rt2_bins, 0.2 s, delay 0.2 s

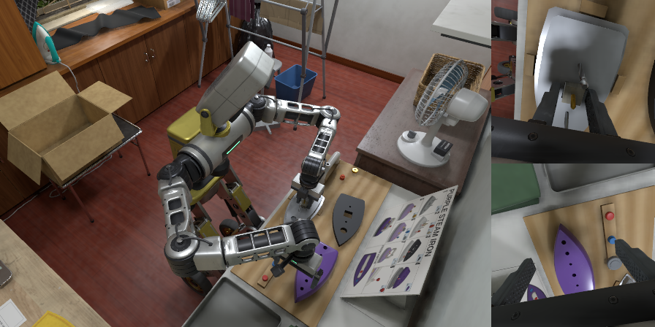R 488 -222 171, 0 0 -100, -100 2 0, 110. L 367 102 43, 0 0 -100, 100 -2 0, 36. Base. Camera 602 -630 1065, -39 56 -74, 82 57 0

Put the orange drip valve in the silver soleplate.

0 128 128 128 128 128 128 0 128 128 133 128 128 128 154 128 128 128
